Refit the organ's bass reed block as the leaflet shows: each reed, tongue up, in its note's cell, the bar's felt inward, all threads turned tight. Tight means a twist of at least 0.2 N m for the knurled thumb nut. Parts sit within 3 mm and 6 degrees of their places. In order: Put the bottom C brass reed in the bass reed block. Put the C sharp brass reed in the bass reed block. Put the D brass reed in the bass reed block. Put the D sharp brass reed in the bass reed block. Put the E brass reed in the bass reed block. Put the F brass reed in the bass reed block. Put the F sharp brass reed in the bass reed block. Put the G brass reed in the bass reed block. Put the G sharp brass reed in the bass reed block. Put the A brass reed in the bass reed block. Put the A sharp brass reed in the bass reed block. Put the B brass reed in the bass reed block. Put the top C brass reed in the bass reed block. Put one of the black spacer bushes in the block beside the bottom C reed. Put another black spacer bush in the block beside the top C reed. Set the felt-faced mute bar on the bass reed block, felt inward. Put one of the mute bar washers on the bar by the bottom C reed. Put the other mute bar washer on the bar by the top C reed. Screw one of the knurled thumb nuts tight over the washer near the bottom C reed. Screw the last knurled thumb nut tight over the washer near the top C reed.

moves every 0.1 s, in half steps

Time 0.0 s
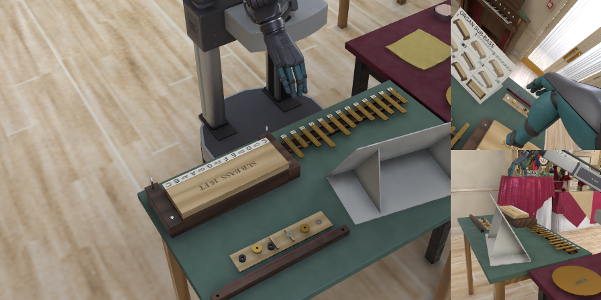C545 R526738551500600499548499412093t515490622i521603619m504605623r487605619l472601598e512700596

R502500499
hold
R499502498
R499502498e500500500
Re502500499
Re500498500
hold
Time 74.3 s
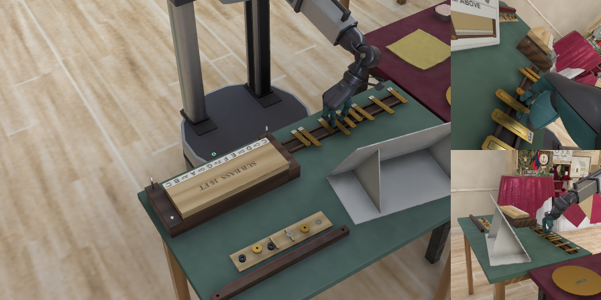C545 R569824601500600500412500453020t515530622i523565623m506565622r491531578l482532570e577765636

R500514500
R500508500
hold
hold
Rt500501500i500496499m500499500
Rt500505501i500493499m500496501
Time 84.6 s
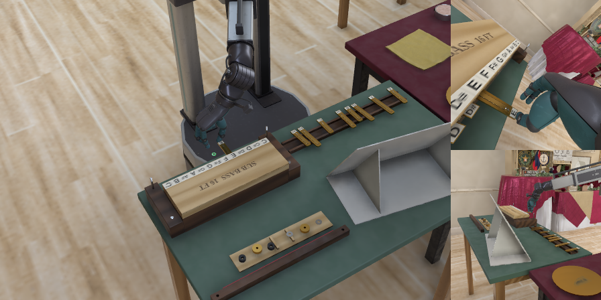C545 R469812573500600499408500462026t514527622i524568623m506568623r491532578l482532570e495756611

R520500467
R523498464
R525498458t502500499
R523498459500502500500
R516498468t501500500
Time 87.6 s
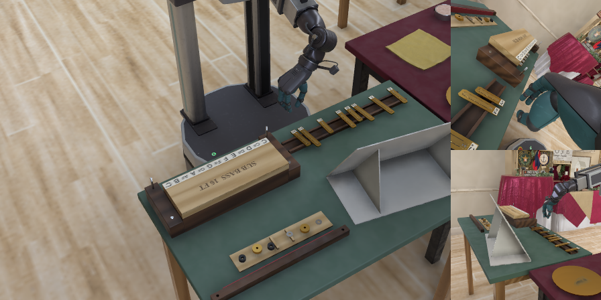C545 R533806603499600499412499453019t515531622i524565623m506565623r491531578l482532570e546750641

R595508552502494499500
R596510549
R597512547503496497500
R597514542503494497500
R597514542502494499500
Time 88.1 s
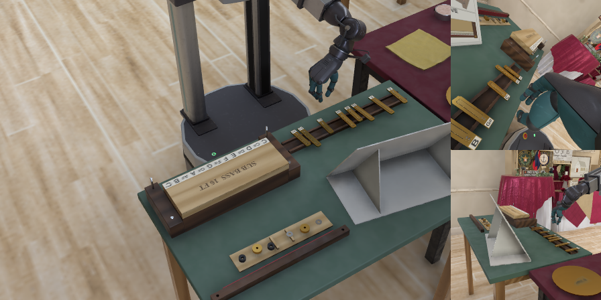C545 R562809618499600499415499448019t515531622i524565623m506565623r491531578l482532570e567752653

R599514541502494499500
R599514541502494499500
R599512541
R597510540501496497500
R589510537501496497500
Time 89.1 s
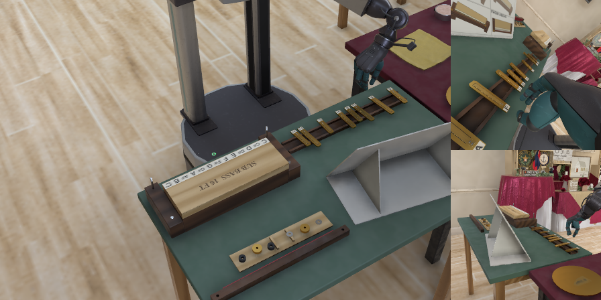C545 R599814635499600500418499443019t515531622i524565623m506565623r491531578l482532570e601757667

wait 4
R499500498
hold
R497500497
hold
hold
hold
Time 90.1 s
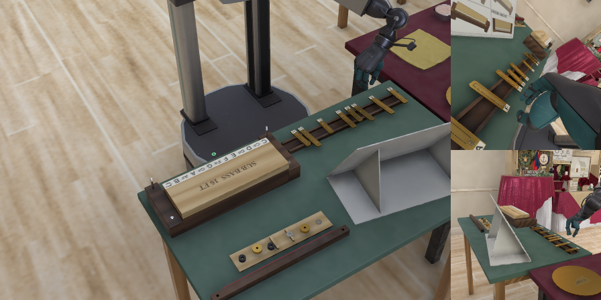C545 R599814634499600500418499443019t515531622i524565623m506565623r491531578l482532570e600757667

R507504489
R511512479
R520520467
R524524457499502498500
R527526453
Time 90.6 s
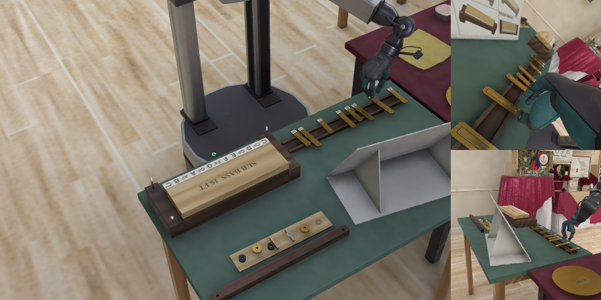C545 R604818628500600500417500444019t515531622i524565623m506565623r491531578l482532570e605761660

R523526459
R515526473
R507524485
R502520493
R499514498
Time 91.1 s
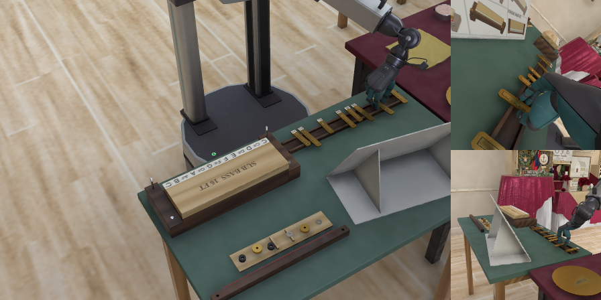C545 R608825622500600500417500444019t515530622i524564623m506565623r491531578l482532570e609767654

hold
R499502498502500499500
Ri500501500
hold
Rt500501500m500499500
Rt500504500i500498500m500496500
Rt500504500
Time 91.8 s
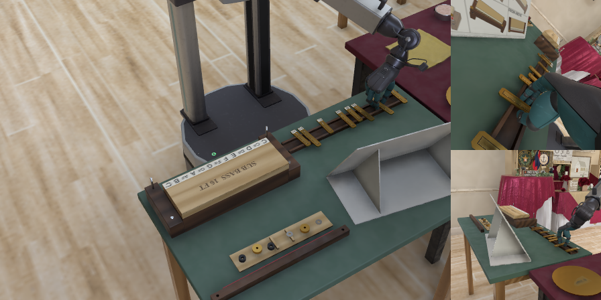C545 R608825622500600500417500444018t515531622i524564622m506564623r491531578l482532570e609768654

Rt500504500m500496500
Rt500499500i500498500m500501500
Ri500498500
Ri500497500
Rt501505499i500501500m500497499
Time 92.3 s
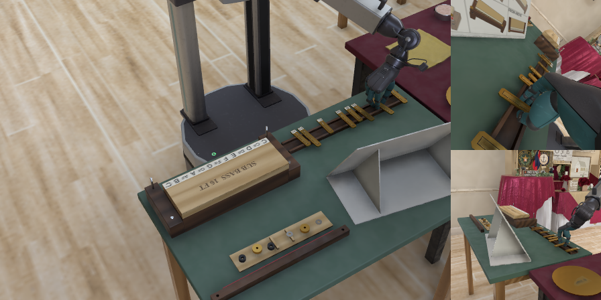C545 R608825622500600500417500444017t515531622i524562623m506564623r491531578l482532570e609768654

Rt501510497i500499499m500494498r500499496l501499498
Rt501508498m500495499l502499496
R499498498t501508498i499497499m500495499r500499496
R499484498t501509497i499496499m499495498r500499496l502500496
R497470499t500510497i499495499m499494498r500499496l501499496
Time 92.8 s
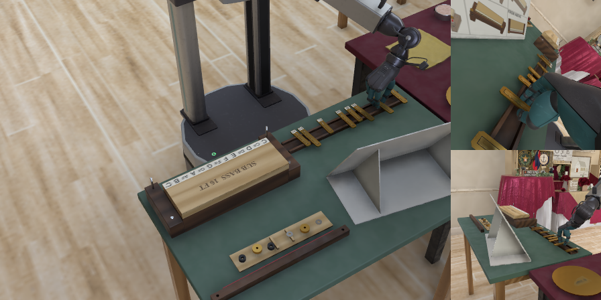C545 R608823622500600500417500444014t515533622i523563622m506562623r492530573l483531565e609766654

R497460497r500499496l501499496
R494456496r500499496l501499496
R487460494r500499496l501500497
R474464488r500499496l501500497
R452466482r500499496
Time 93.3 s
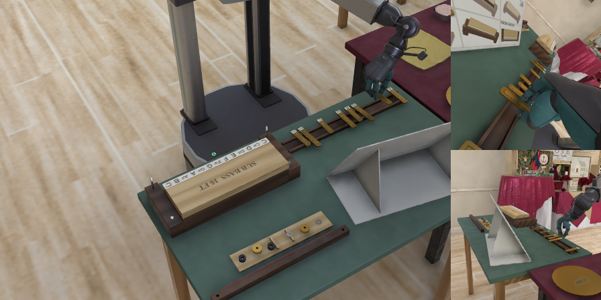C545 R603813620500600500417500444014t515533622i523562622m506562623r492528568l484530559e606757654

R435464475500502500500
R420462469r500500497l500501499
R410466466
R406468465501502502500
R405470463t500512496i500495499m500493497r500501498
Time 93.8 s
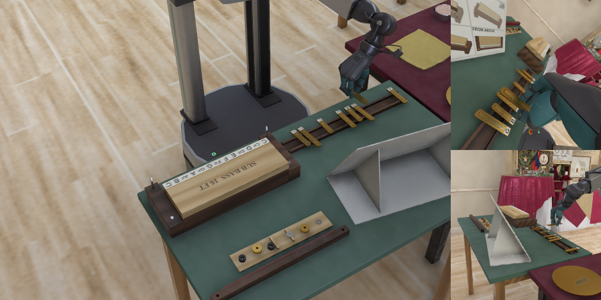C545 R580803612500600501416501445014t515533622i523562622m506562623r492528566l483531557e586749648

R405472463498502501500t500513496i500494499m500492497r500501498
R403476464498502501500t501514495r500501498
R403478464r500500498
R402478467501502502500m500492496
R402482467
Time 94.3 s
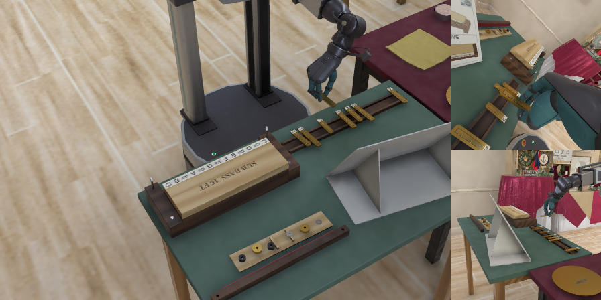C545 R554797603500600501415501447013t515534622i524562623m507562623r492529564l483531557e564742641

R402488467498502501500
R400496467498502501500
R398502468
R400508467501504502500
R400510467
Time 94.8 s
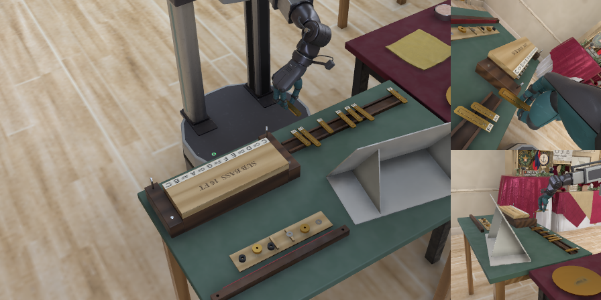C545 R526796594501600501414501449013t515534622i524562623m507562622r492529564l483531557e541742635

R400514467498502501500
R401516469
R401518471498502501500
R401520469
R402520469501502502500
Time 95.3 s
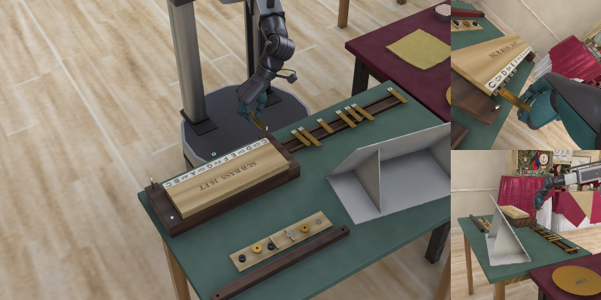C545 R499801586501600500414501450013t515534622i524562623m507562622r492529564l483531557e519745628

R402522469
R404524466499502503500
R406524465
R418522465498502501500
R431522466
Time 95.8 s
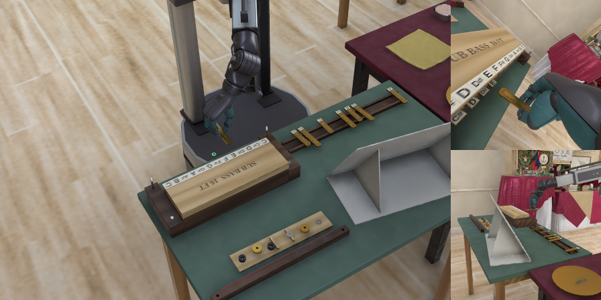C545 R476806578501600500413501451013t515534622i524562623m507562622r492529564l483531557e498750619

R451520472
R469518475
R487516477
R502514478t501509497i499496499m499494498
R507510480
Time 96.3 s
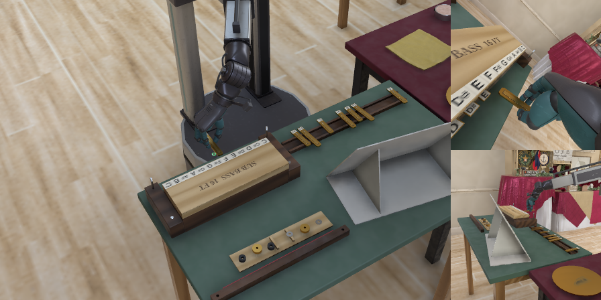C545 R468811571500600500413500451014t515533622i524562623m507562623r492529564l483531557e492755612

R509508484
R507506491
hold
R501500497
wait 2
R500500500
hold
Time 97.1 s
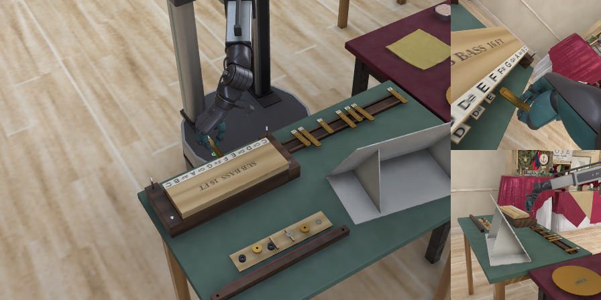C545 R469812569500600500413500451014t515533622i523562623m506562623r492529564l483531557e493756610

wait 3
R502500499
hold
R502500499
hold
hold
R501500497
R502500493498500501500
R503500490
R505500490
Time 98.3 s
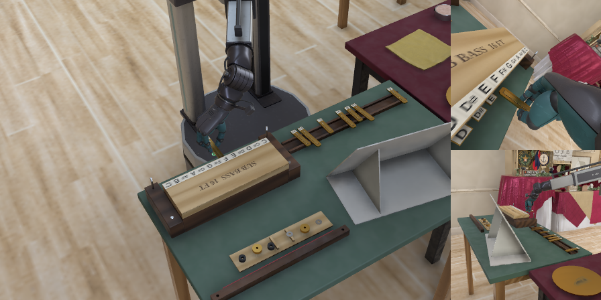C545 R469812568500600499413499451014t515533622i523562623m506562623r492529564l483531557e493756610

R505500490
R505500490
R507500489t499509497
R507500491
R505500492
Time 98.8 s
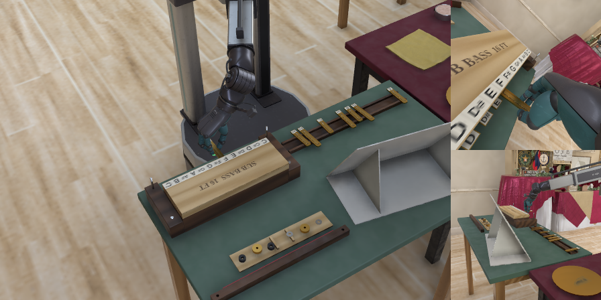C545 R471812566500600499413499451014t514533622i523562623m506562623r492529564l483531557e495756607

R505498490
R507498489
R507500489
R507500489
R507500491
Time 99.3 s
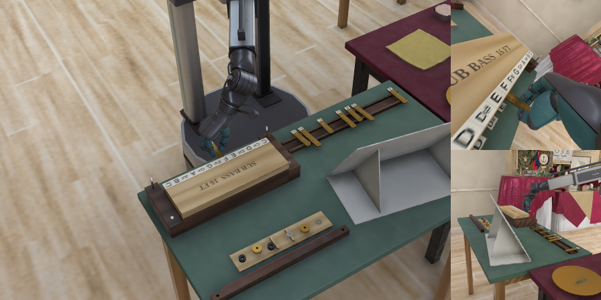C545 R472812563500600499413499451014t514533622i523562623m506562623r492529564l483531557e496756605

R505500492
R505500490
R507500489
R507500491
R505500492
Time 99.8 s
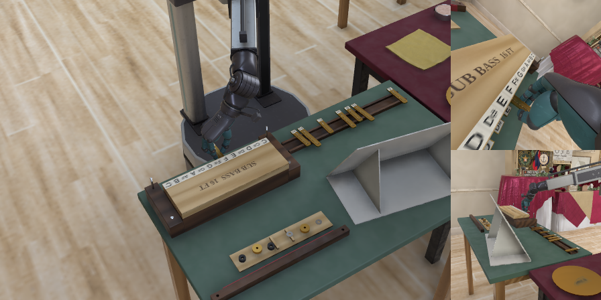C545 R474812561500600499413499451014t514533622i523562623m506562623r492529564l483531557e497756602

R505500490497500499500
R505500492
R503500497500500500500
hold
hold
Rt501507498i500497499m500495498
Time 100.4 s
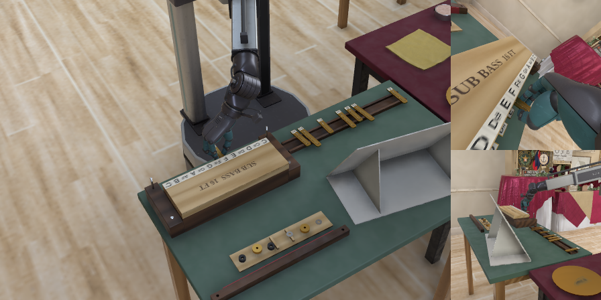C545 R474812559500600498413499451014t514533622i523562623m506562623r492529564l483531557e497757601

Rt500502500i500499500m500498500r500500499
Rt500499500i500501500m500501500r500500501l501500500
Rr499500500l500500499
Ri500501500m500501500r500500499l499500500
Rt500499500i500501500m500501500r500500499l500500501
Rt500497500i500503500m500503500l500500501
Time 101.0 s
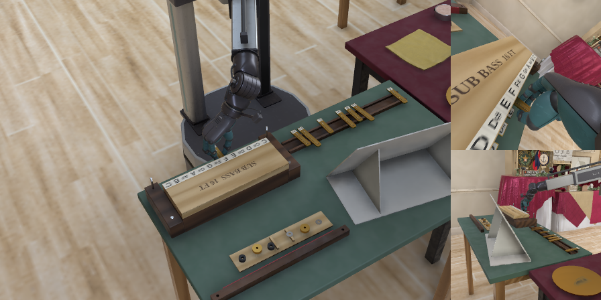C545 R474812559500600498413499451017t514531622i524564623m506564623r492529565l483531556e497757601

Rt500496500i500504500m500504500
Rt500496500i500503500r500500503l500500503
Ri500501500r499501506l500500504
R500500500l500500509
R493500511t501500500
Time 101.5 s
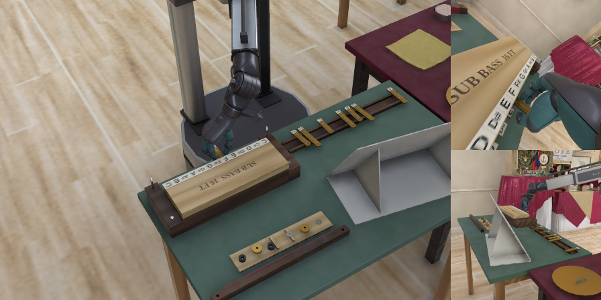C545 R474812560500600498413499451025t514527622i524567623m506568623r492529570l483531561e497757601

R485500527r500501503l500501507
R476500543i500501500r500501503l500501506
R469500554r500501503l500502505
R466502545500506500500r500501503l500501502
R465502526502514499500r500501503l500501502
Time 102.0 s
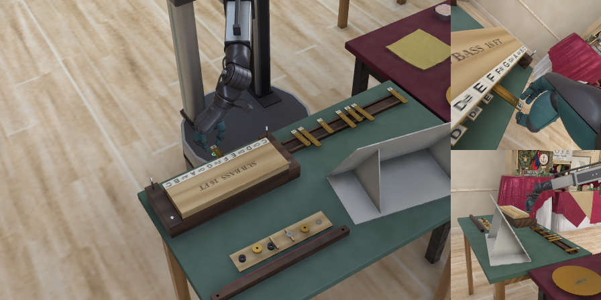C545 R467812571500600498412499453026t515527622i524568623m506568623r492531576l482532569e492756612

R474502504503516501500
R482502487503516501500
R497502480l501500501
R510500475500504500500
R516498470
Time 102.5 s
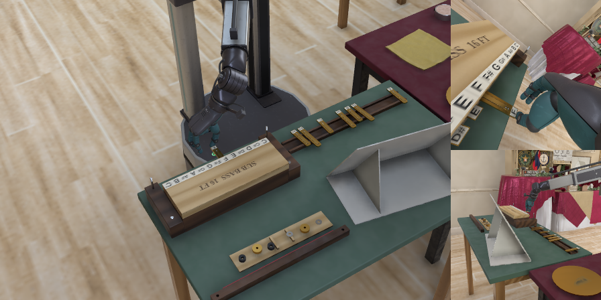C545 R464813568500600499407500462026t515527622i524568623m506568623r492532578l482532570e490756606

R519498465
R522498462
R524498461
R520498467
R513498473
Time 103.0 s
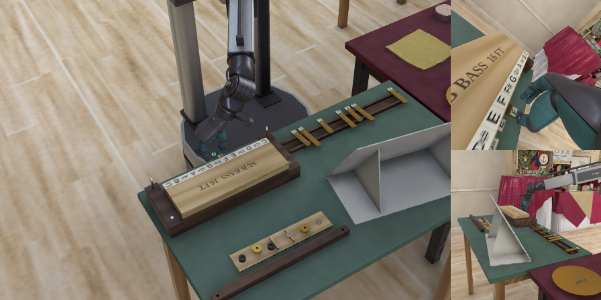C545 R469812559500600499407500463026t515527622i524568623m506568623r492532578l482532570e495756597

R510500481
R510500486
hold
hold
hold
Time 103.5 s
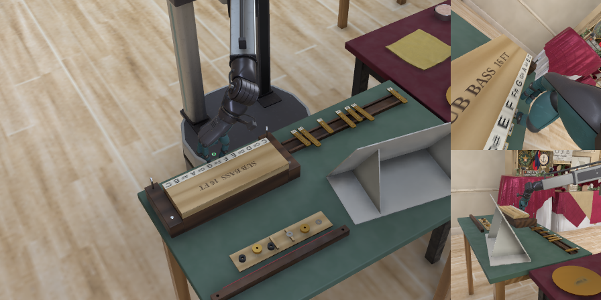C545 R471812556500600499407500462026t514527622i524568623m506568623r492532578l482532570e496756594

R493494511t501503500i500498500m500497500
R487486522t501503499i500501500m500498499
R487474527t501508498i500498500m500496499r500499498l500500499
R493466526t501512496i499495499m500494498r500499496l501499496
R504466526t500499500i500498500m500500501r499500500l500500501
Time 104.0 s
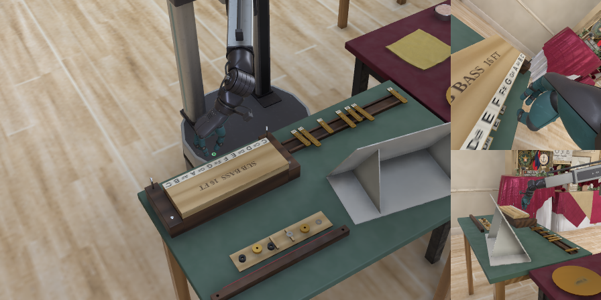C545 R469807561500600499407500462015t516535620i523566623m506563622r492531577l482532569e494752600

R516472530t500498501m500500501l500501501
R535480540501498502500t499493503i501501501m500503501l500501502
R553486550501496502500l500501501
R571494558502496499500t500498501i500499500
R585500560502496499500
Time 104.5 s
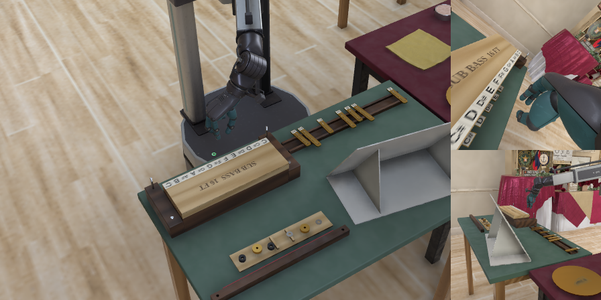C545 R480802573500600499408499460020t515530622i524565623m506565623r491532578l481532570e503747613

R590508558502496499500
R593516554502496499500
R594522550502496499500
R595524547502496499500
R595524543502496499500
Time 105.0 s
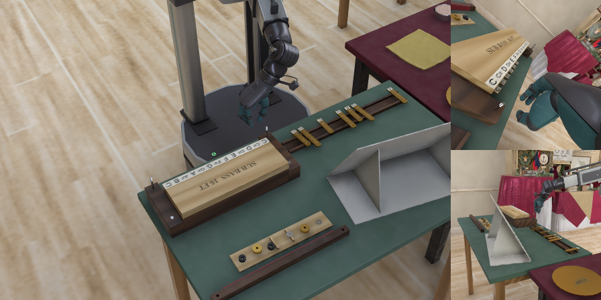C545 R502805587499600499410499457020t515530622i524565623m506565623r491532578l481532570e524750628

R598524540502494499500
R602524536
R599524535501496497500
R590520528501496497500
R577518522502496499500
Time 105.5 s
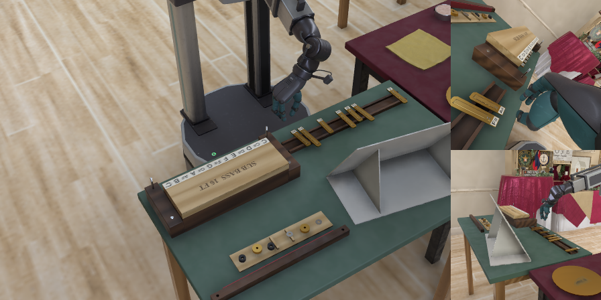C545 R531812599499600499412499453020t515530622i524565623m506565623r491532578l481532570e544755637

R555514515
R535510508
R518506502
R506502500
hold
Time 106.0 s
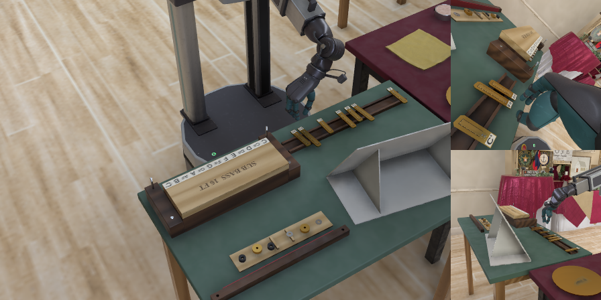C545 R540814602499600500412499452020t515530622i524565623m506565623r491532578l481532570e551757639

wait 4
R499502496
hold
R499500498
hold
hold
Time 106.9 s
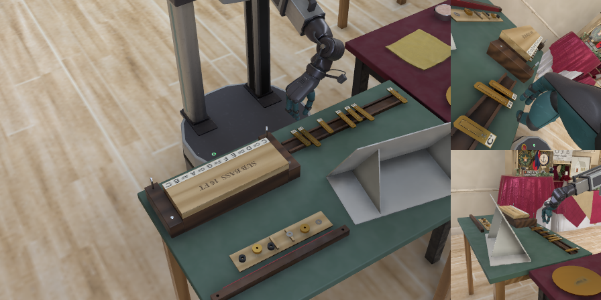C545 R540814601500600500412500452020t515530622i524565623m506565623r491532578l481532570e551757639

R507504485
R514508469500498500500
R524512450502496499500
R531514435502494499500
R537516424500492500500
